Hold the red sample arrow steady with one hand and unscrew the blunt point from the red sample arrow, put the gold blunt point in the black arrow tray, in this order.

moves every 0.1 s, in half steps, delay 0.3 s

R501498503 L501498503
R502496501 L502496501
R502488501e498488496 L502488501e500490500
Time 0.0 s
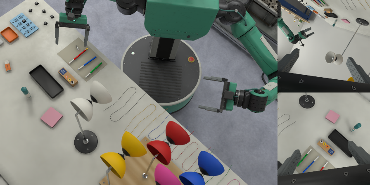C566 R444791438487581443403478492110e423769556 L580784381405518524482531407110e692824418

R502476501e499476497 L502476501e500478500
R501464503e498466499 L501464503e500466500
R502454504e498460496 L501456503e498460499
R501446503e496454495 L501446503e498452496
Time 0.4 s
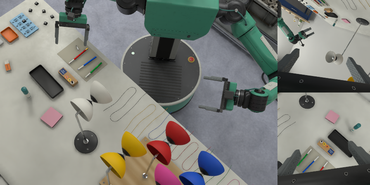C566 R444789438487581443403478492110e423768555 L580782380405518524482531407110e692823418

R502444501e496452495 L502444501e498450496
R502450501e498454496 L502450501e498454499
R501456503e499456497 L502456501e500458500
R501456503e498456499 L502456504e500458500
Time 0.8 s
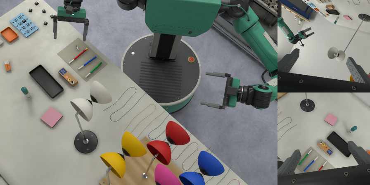C566 R444780438487581443403478492110e423760555 L580772381405518524482531407110e691815417

R501454503e499456497 L502454504e500456500
R502456501e499456497 L501456503e500458500
R502460501e499458497 L502458501e498460499
R501458503e498460496 L502458501e498460499
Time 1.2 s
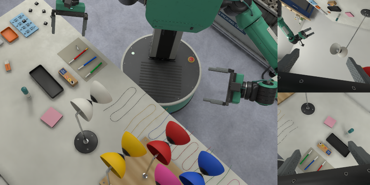C566 R444770438487581443403478492110e423751555 L580763381405518524482531407110e691805417

R501454503e497458498 L502454501e498458499
R501452503e499454497 L501454503e498456499
R502456501e499456497 L501456503e500458500
R502460501e499460497 L501460503e500460500
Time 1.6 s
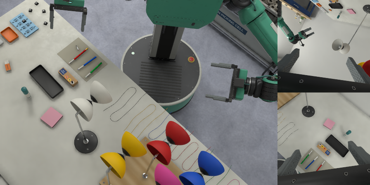C566 R444762438487581443403478492110e423742555 L580754380405518524482531407110e691797417

R501462503e498462499 L502462501e500462500
R501458503e498460499 L502458501e498460499
R502456504e499458497 L502458504e498460499
R503460502e498460496 L502460504e500462500
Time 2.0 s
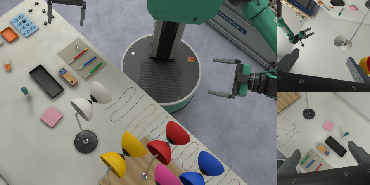C566 R444753438487581443403478492110e423733555 L580746380405518524482531407110e691788417

R502462501e498462496 L502462501e499464502
R502466501e500460500 L502466501e499464502
R501476503e501466503 L501476503e500472504
hold
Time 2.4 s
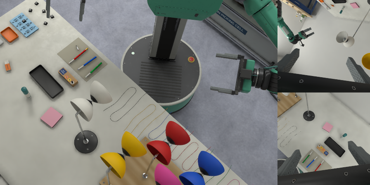C566 R444745438487581443403478492110e423725555 L580738381405518524482531407110e692780417

hold
hold
hold
hold
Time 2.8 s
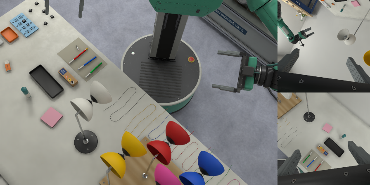C566 R444741438487581443403478492110e423719556 L580734381405519524482531407110e692774418

R513506494499494494460 L497498505494500501460
R528516482497488486460 L490500505487502501460
R541530469493482477460 L481504507480504502460
R549536460493478470460 L476506508476504501460
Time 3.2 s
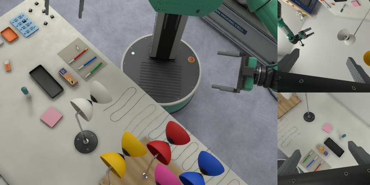C566 R444741438487581443403478491110e423719556 L580734380405519524482531407110e692774418

R560540457490476463470 L472506511472504503460
R564538455486478458500 L469508511472504503500
R564536455483482456500 L469510511472504503500
R560534453481488455500 L470510510470506502500
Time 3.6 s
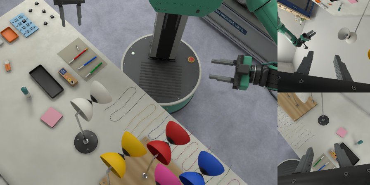C566 R453748430510579439403495478040e420723552 L576735382405521524480516403037e689775416

R554534451480494452500 L470510510470506502500
R545538451480502449500 L470510510470506502500
R528548452480514449500 L472512511473504502500
R514554452480524452500 L474512512475506503500
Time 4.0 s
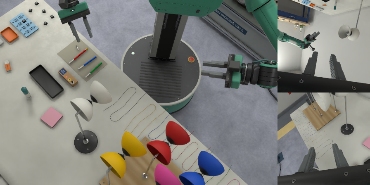C566 R466756420540563434409522466040e416728546 L569737383405524523476495403028e685777414

R500548467488526466500 L480510509480504502500
R492538483495522482500 L488506504486502500500
R490532494496518491500 L494502506490502501500
R490530496498516492500 L494502506492502502500
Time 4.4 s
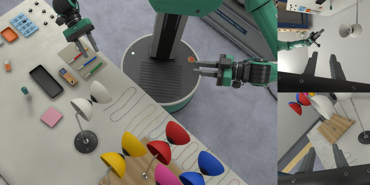C566 R471766410551537422418549470040e413732541 L563740385406526522472476407028e681779412

R490528494498514492500 L492502505492502502500
R490530494499514490500e495452459 L492504505490502501500
R483540497503518492500e496444450 L490506505488502500500
R479556503505524496500e494458449 L487506506486504500500
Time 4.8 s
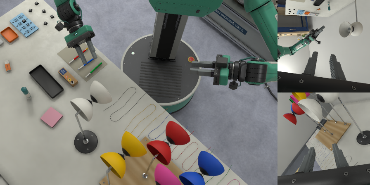C566 R469773407543532416419555480040e412728537 L560741386406527521471470409028e679780411

R472564506507528497500 L484506507483504501500
R466576512508532498500 L480510509480504502500
R460590522513534501500 L476512508477506502500
R458600537518536505500e489510450 L473516509476506501500
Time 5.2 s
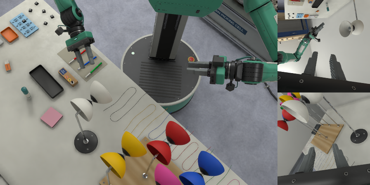C566 R465783406532531411420560492040e411719529 L558743386406529521469461413028e677780410

R458602547522534509500e489516458 L473516509476506501500
R460598555523532512500e489526469 L475516510476506501500
R462594564525530513500 L475516510473508502500
R464588572527528517500 L475516510473508502500
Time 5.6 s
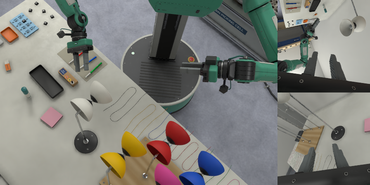C566 R457802411510541409421559518040e408719520 L552746387407531519466447422028e673782408

R465586577529526518500 L475518510476508501500
R468580581530522519500 L475518510476506501500
R469574587530520519500 L475518510476506501500
R472570593532518520500 L476518508476508501500
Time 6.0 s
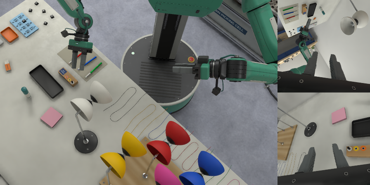C566 R449822424487557419422545544040e406725514 L546750389408533518463434435028e669784407

R471564598533516523500 L474518507477508499500
R476556591531514522500 L477516507478506501500
R479548579526510519500 L481514507481506500500
R486538560520508513500 L486512508486506500500
